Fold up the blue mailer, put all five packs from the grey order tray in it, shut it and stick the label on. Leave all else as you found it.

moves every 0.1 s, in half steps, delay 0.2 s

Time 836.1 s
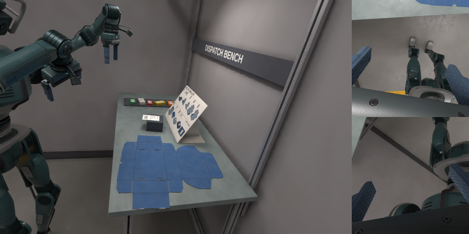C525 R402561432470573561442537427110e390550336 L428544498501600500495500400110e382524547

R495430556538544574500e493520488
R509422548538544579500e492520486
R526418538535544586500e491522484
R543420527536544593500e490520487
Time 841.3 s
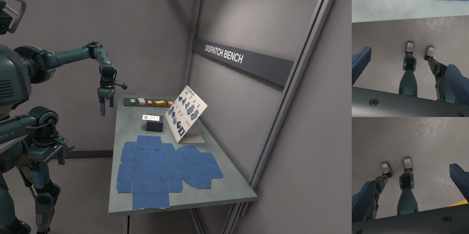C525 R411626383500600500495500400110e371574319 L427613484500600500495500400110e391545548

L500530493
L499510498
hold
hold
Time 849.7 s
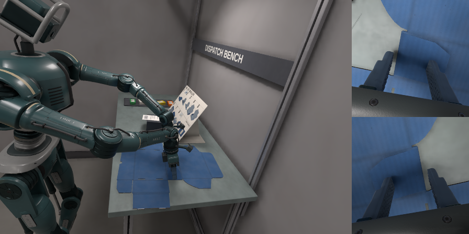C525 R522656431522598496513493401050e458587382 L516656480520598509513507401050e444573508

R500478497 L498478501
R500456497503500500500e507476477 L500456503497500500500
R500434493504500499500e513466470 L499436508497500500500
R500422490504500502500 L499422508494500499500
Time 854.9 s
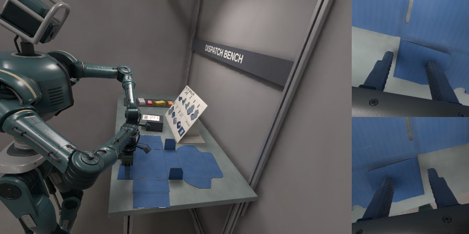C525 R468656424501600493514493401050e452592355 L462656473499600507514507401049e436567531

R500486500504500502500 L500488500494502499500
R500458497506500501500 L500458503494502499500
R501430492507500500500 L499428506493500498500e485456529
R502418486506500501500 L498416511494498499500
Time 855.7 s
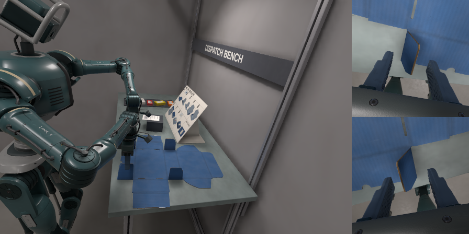C525 R468637421501600499514499401051e452584349 L461637475500600502514502401050e431557538

hold
hold
hold
hold
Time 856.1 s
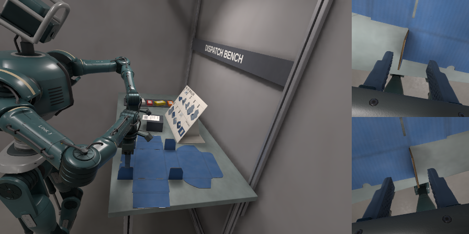C525 R468637421500600498514498401051e452584349 L461637476500600502514502401050e431557539

R522492496501486502540 L518494501500516500540
R544482495501472502540 L532490503497530500540
R554480494501466502540 L537492502497536500540
R552486498501464502537 L533496500498536501536
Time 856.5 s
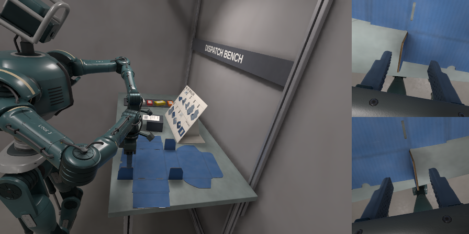C525 R473635421500600499524499403063e453582349 L465636476500600501503501400064e432556538

R548492501501464502500 L529498498498536501500
R544496502500464500500 L526500495500536500500
R544498505500464500500 L525504493499536498500
R542500506500464500500 L524506495499536498500
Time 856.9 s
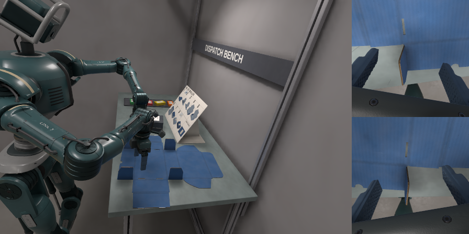C525 R485633421500600500552500415100e455579351 L472635475500600500472500404100e433557536

R542502506500464500500 L521508494500536500500e509498486
R542502506500462500500 L521508491500536500500
R542500506500462500500 L521508491500534500500
R542500509500464500500 L518508491500534500500
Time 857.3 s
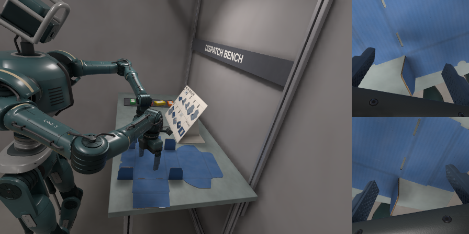C525 R493633422500600500571500429100e457578356 L476637474500600500450500413100e436558532

R540500507500464500500 L520510493500536500500
R542500506500464500500 L520510493500536500500
R542500506500464500500 L518512491500536500500
R542502506500464500500 L519512488500536500500
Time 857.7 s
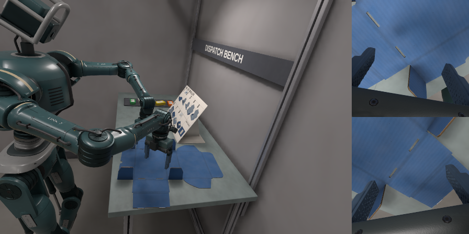C525 R503633423500600500589500454100e459577362 L481639472500600500427500432100e438560529

R542502509501464502500 L519514485499536498500
R542500509501464502500 L519516483499534498500
R542500506502462499500 L519524478500534500500e513510470
R542500506500462497500 L519528473500536500500
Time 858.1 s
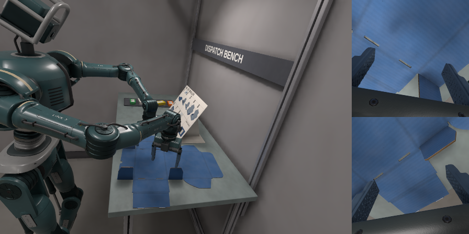C525 R512634425499600500598501480100e460576370 L485643468500600500411500453100e440564525

R542506506500464500500 L518538461500536500500
R540514507500466500500 L516548455500534500500
R532540506500472500500 L515546456500530500500
R522562503500480503500 L511540464499524498500
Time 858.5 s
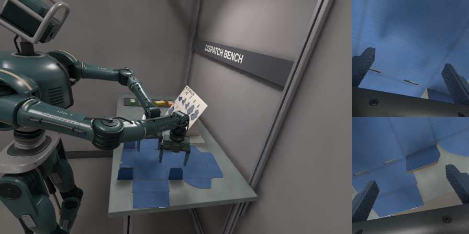C525 R521636426500600500600500506100e461575380 L488652460499600500402499478100e443569515

R511564502500490503500 L506536478499514498500
R503548500 L502534493
R500526500 L500530500
R500510500 L498528501
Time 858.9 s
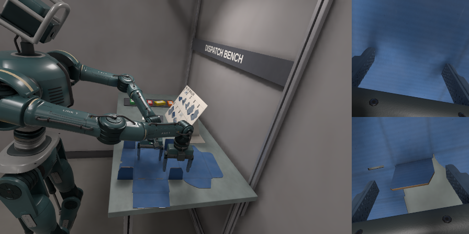C525 R523647426498600500599502513100e459579390 L490658456500600500401500487099e444575508

L498530501
R503504500
hold
hold
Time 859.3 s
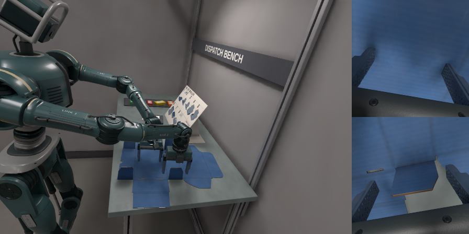C525 R522648426499600500599501513100e459580391 L490658456501600500401501487099e444576508

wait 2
R506502501
R507504500
hold
R506504501
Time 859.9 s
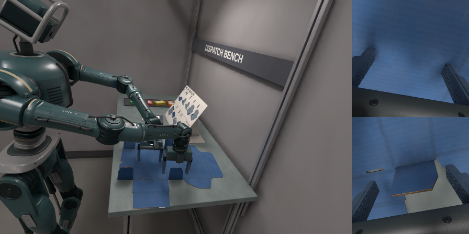C525 R523648426499600500599501513100e459580391 L490658456501600500401501487099e444576508

hold
hold
R503504500500500500476
R502502499
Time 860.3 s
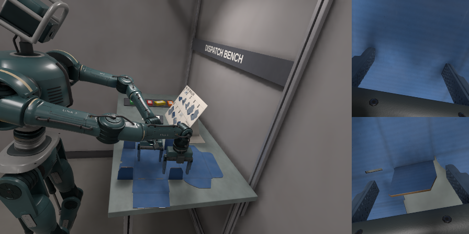C525 R523648426499600500599501513100e459580392 L490658456501600500401501487099e444576508

R498500497
R493494498
R485486496e509488456
R474478495e509484443
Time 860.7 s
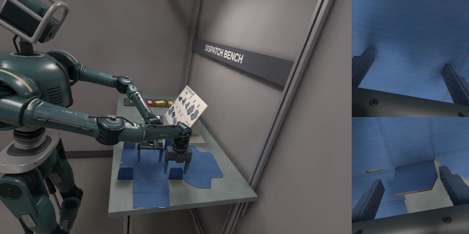C525 R522647426499600500599501513077e459580388 L490658456501600500401501487099e444576508

R462476493e504490436
R452478494e500496437
R444484492
R440494490
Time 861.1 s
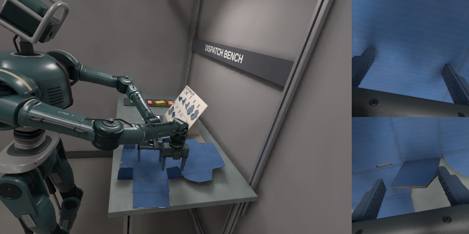C525 R515641425501600500599499513077e460577374 L490658456501600500401500487099e444575508

R438506492
R440514490
R446522491
R457528493
